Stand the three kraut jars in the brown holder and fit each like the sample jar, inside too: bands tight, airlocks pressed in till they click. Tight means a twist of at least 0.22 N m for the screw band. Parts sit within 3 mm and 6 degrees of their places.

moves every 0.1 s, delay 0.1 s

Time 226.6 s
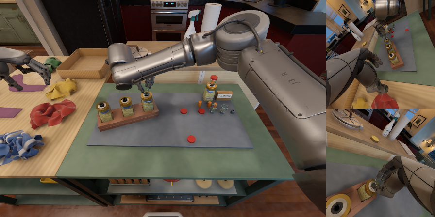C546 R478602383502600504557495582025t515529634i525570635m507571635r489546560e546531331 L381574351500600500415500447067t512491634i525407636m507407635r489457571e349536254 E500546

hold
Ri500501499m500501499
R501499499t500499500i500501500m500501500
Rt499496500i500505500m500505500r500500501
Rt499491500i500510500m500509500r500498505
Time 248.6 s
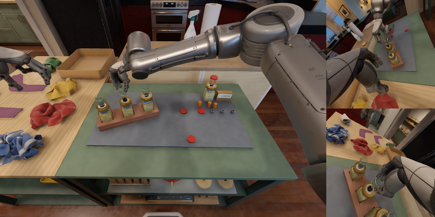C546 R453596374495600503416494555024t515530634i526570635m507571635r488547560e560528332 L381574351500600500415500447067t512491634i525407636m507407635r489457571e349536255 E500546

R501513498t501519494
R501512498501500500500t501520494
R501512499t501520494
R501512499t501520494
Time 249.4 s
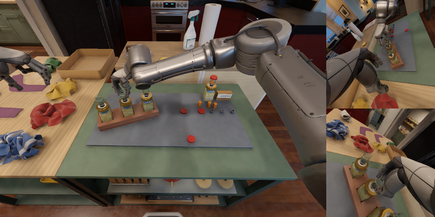C546 R453604374495600504416493554024t515530633i526570635m507570635r488547560e560535333 L381574352500600500415500447067t512491634i525407636m507407635r489457571e348536255 E500546

R502500499t501522493i498490497
R502497499t501522494
R501495500t501522493
R501494499t501522493i499489497
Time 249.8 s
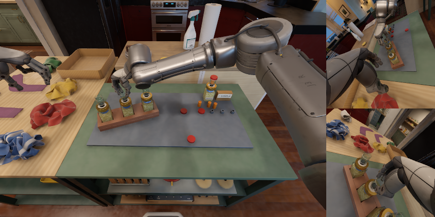C546 R453603374495600504416494554024t515530634i526570635m506570635r488547560e560534333 L381574351500600500415500447067t512491634i525407636m507407635r489457571e349536255 E500546

R501494499t501522493
Rt501521494
R501496498t501520494i498490497
Rt501520494m500491496
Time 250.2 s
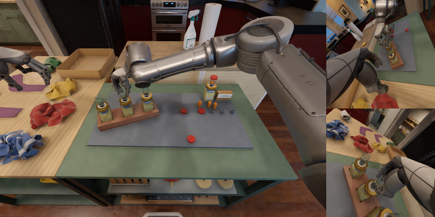C546 R453602374495600504416494554024t515530634i527570635m506570635r488547560e560533333 L381574351500600500415500447067t512491634i525407636m507407635r489457571e349536255 E500546

Rt500519495i498491498m500491497
Rt500519495
R501499499t500510498i499495499m500496499
R502501498t500500499i500500499m500500499e497500500
R502502498t500499500
Ri500501500m500500499
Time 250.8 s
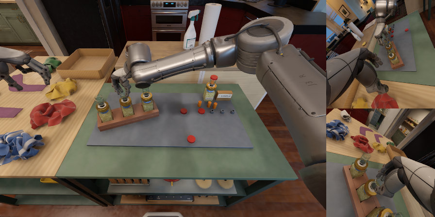C546 R453603374495600504416494555027t515528634i527571635m506571635r488547560e560533332 L381574351500600500415500447067t512491634i525407636m507407635r489457571e349536255 E500546

Rt500500499i500501500m500501500
R501500499t500499500i500501500m500501500
Rt499496500i500505500m500505500
Rt499492500i499510500m500509500r500498505
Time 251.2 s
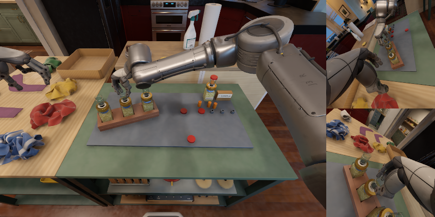C546 R453603374495600504416494555029t515527633i527572635m506572635r488547560e560533333 L381574351500600500415500447067t512491634i525407636m507407635r489457571e349536255 E500546

R501496499t499494500r501497507
R501490498i499504500r501497507
R501482498m501501500r500499506
R502476498
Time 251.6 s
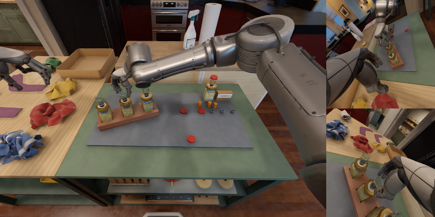C546 R453601374495600504416493554045t514520634i526581635m506581635r489544567e560531332 L381574351500600500415500447067t512491634i525407636m507407635r489457571e348536255 E500546

R502475499r500500503
R501478499
R501486499e497490498
Re496495499
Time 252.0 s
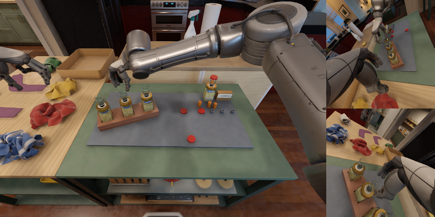C546 R453592374495600504416493555045t514520634i526581635m507581635r489544571e561525331 L381574351500600500415500447067t512491634i525407636m507407635r489457571e348536255 E500546

hold
hold
hold
R501499498t500499501i500502501
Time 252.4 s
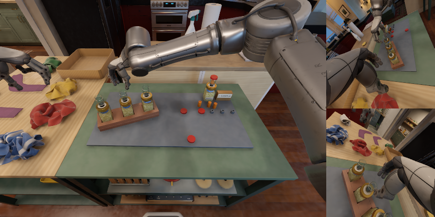C546 R453591374495600504416494555045t514520634i526582636m507581635r489544571e561525331 L381574351500600500415500447067t512491634i525407636m507407635r489457571e348536255 E500546

Rt498493502i498509502m499491496
Rt497482502i495520502m498476479
Rt496476499i494524499m499468458
Rt497478497i494520496m501478453
Ri495511497m501491473
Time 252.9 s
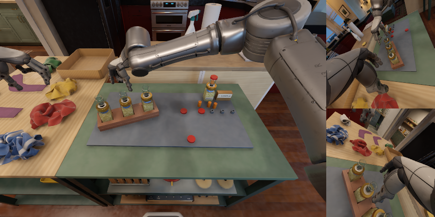C546 R453591374495600504416494555066t510496634i519607636m506548594r489544571e561525331 L381574351500600500415500447067t512491634i525407636m507407635r489457571e349536255 E500546

Rm501499488
Rm500500496
hold
hold
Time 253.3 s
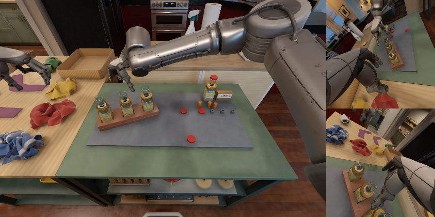C546 R453591374495600504416494555074t509490633i516612634m506547580r489544571e561525331 L381574351500600500415500447067t512491634i525407636m507407635r489457571e349536255 E500546

Rm500500499
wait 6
R502499499t500502501i500497501
R509499501t501506501i500492501
R519499503t502510501i500489501
R533499506t502510500i500489500
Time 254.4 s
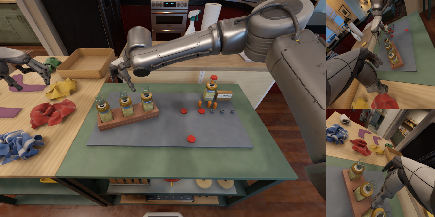C546 R455591374495600504416494554068t509493634i516606635m506547580r489544571e562525331 L381574351500600500415500447067t512491634i525407636m507407635r489457571e349536255 E500546

R545499509499500500500t501506499i500490500e533496496
R553499511t501505499i500490500
R556499511499500499500t501507500i500490500
R556502511t502509500i500489500
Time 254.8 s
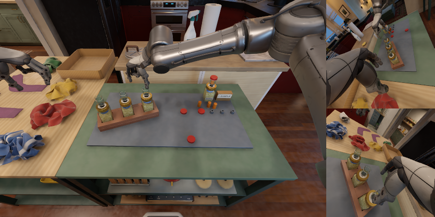C546 R477592379495600504416494555048t511505634i516591635m506547580r489544571e580524328 L381574351500600500415500447067t512491634i525407636m507407635r489457571e348536255 E500546

R555504511499500499500t502510500i500489500e534500490
R554511511499500498500t502511500i500489500e531503490
R553517511t502510500i500495500e529508491
R551523510499500499500t502509500i500495500e527513492
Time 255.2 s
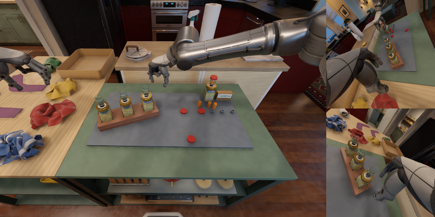C546 R499596384497600503416496554029t513518634i516578635m507547580r489544571e595525324 L381574351500600500415500447067t512491634i525407636m507407635r489457571e348536255 E500546

R550526510499500499500t501508500e525516492
R549528510t499499500i500495499e522515492
R549528510499500499500t500506499i501488498m500500498r500500498
R549528509t500501500i499500500m500500501r500500501
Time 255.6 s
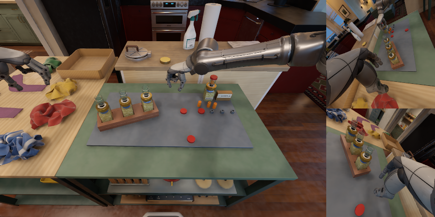C546 R520608389498600501416497554021t514523634i517572635m507547579r489544571e606531319 L380574351500600500415500447067t512491634i525407636m507407635r489457571e348536255 E500546

R549528509i500501500m500500501r500500501
R549528509500500499500t500501501i499506501r500500501
R548527510e513519494
R546526510499500499500t500501500
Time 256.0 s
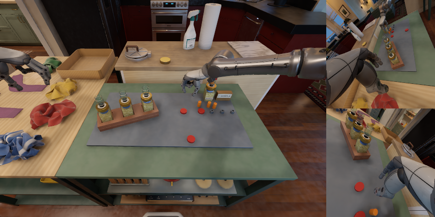C546 R540620393498600501416498554019t514526634i516575635m507547580r489544571e614539316 L380574351500600500415500447067t512491634i525407636m507407635r489457571e348536255 E500546

R542524509
R533519506
R523512503
R512505501
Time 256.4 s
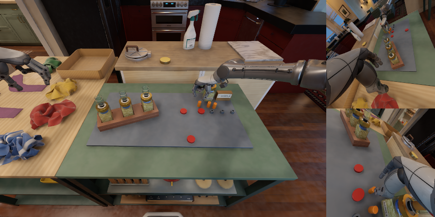C546 R554629396499600500416499554019t514526634i516575635m507547580r489544571e618547313 L380574351500600500415500447067t512491634i525407636m507407635r489457571e348536255 E500546

hold
hold
R500499499500500499500
hold
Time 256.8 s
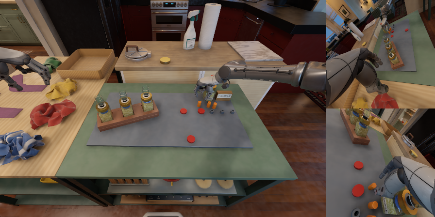C546 R555629397499600500416499554019t514526634i516575635m507547580r489544571e618547313 L380574351500600500415500447067t512491634i525407636m507407635r489457571e348536255 E500546

hold
R500503498
R500508498
R501513498
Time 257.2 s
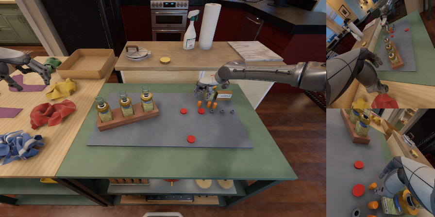C546 R555631396500600500416500554019t514526634i516575635m507547580r489544571e618548314 L380574351500600500415500447067t512491634i525407636m507407635r489457571e348536255 E500546

R501516498t500502500i500498500e495509504
R501515498t500501500i500499500
R500511499t500505499i500495499m500500498r500500498
R501506499t500501500i500499500m500500499r500499500
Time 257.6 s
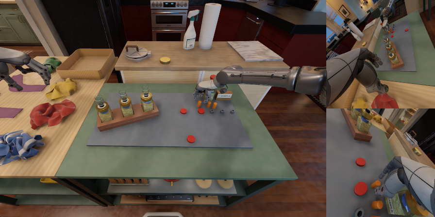C546 R555637396500600500416500554017t515528634i517573635m507547580r489544571e617551314 L380574351500600500415500447067t512491634i525407636m507407635r489457571e348536255 E500546

R501502499t501504500i500496500m500500501r500500501
Ri500497500m500500501r500500501
Rt501504500i500495500
Rt501503500i500496500
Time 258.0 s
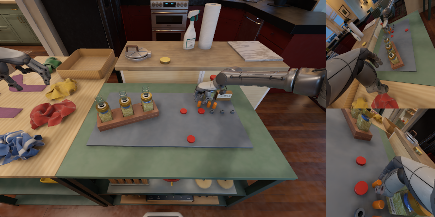C546 R555637396500600500416500554011t515531634i517569635m507547580r489543571e616551314 L380574351500600500415500447067t512491634i525407636m507407635r489457571e348536255 E500546

Rt500503500i500496500
Rt500503500i500497500
Rt499500500
R501498498t500504499i501495498m500500498r500500498
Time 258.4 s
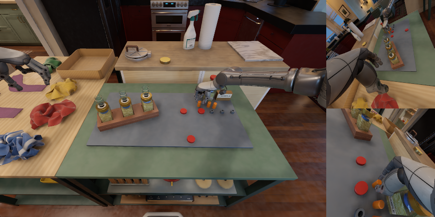C546 R555637396500600500416500554007t516534634i517567636m507547580r489543571e616551314 L380574351500600500415500447067t512491634i525407636m507407635r489457571e348536255 E500546

R501494498t500504499m500500496r500500497
R501487499t501506499i501495499r500500497
R500478499m500500497r500500497
R500473499m500500497r500500497
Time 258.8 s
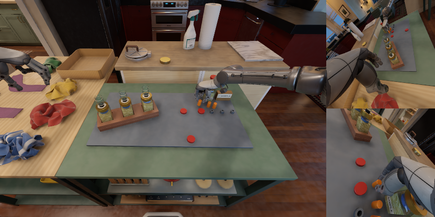C546 R555633396500600500416500554006t516534634i517565635m507547576r489543568e617548313 L380574351500600500415500447067t512491634i525407636m507407635r489457571e348536255 E500546

R500476499t500505499m500500497r500500497
R501482499e499490500
R501490499m500500498r500501498
hold
